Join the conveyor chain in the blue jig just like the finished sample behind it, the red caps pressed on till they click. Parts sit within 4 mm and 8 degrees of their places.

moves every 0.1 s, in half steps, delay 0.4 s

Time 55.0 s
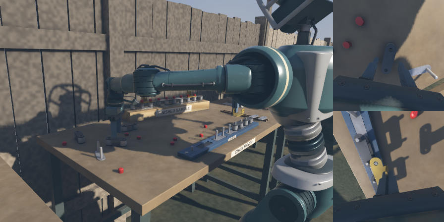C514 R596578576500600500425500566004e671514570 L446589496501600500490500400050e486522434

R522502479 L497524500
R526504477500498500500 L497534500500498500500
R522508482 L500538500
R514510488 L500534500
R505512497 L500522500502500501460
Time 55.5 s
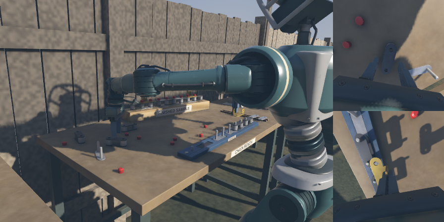C514 R598579575500600501425500566004e673514570 L446590496501600500491500400050e487523435

R500514500 L502510501502500501460
R500516500 L500502500500500500460
R500518500 L500500500500500500464
R500520500
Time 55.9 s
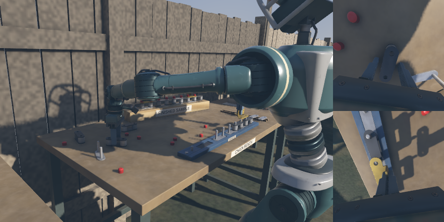C514 R601580571500600501425500566004e676515569 L446597496500600500492500400050e487526436

R500512500
hold
hold
R500502500500500500518 L506472502
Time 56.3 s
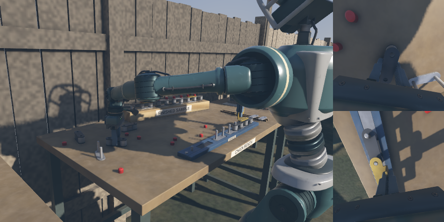C514 R602585571500600500425500566004e676517569 L446598496500600500492500400030e487526436

L518446507499496502500
L550434517500488500500
L584440526500482500500
R501498498 L603454534500478500500
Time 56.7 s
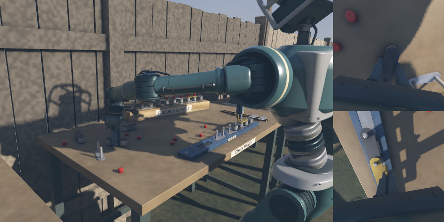C514 R602585571500600501425500566004e676517569 L446598496500600500492500400030e487526436

R500490500 L614472537500476500500
R500470500 L618486538501474498500
R505454504 L618490538500474497500
R527458524 L618492538498474499500e506496538
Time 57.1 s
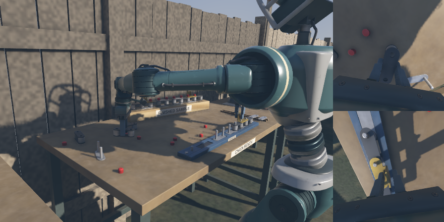C514 R601586571500600501425500566022e676517569 L457587499500600500500500400030e486521431

R555474547499500502529 L620494540500474500500e508494547
R575494566 L620494540501474498500e510494549
R586508575e559502471 L618494538501474498500e515502558
R589514577 L616492537500474500500e520504565
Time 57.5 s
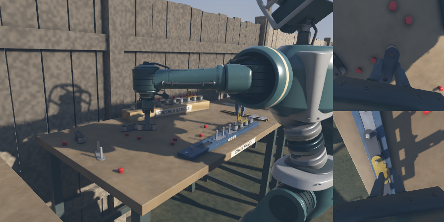C514 R602580572500600501425499566022e677515569 L482583508500600500519500402029e486520434

R591518578 L616494537500474500500e525500568
R591522578 L619496537500474500500
R591522578 L618494538501474498500
R589522577501500498500 L616492537500474497500
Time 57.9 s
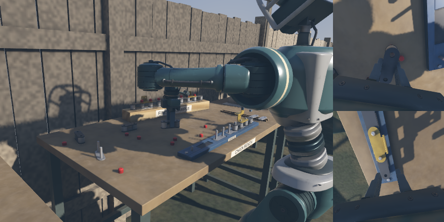C514 R617577585499600500425499566041e689515563 L508582517500600500538500407029e489519445

R583524572 L616494537498474499500
R567526557 L614494537500474500500
R547524540 L609494536501476498500
R522514520 L590494529501480498500
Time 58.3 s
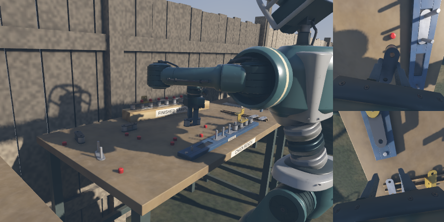C514 R637582602499600500425499566051e697516558 L534581526499600500555501416029e496520462

R505504507 L566496520500484500500
L535496510
L510498503
hold
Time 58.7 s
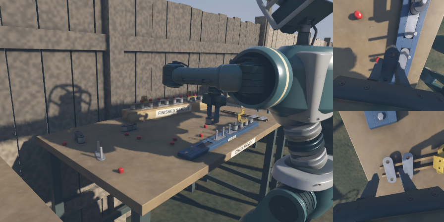C514 R653588616500600500425500566051e698517558 L562580535500600500571500430029e512521482

hold
hold
hold
R499510502 L510498490500498500500
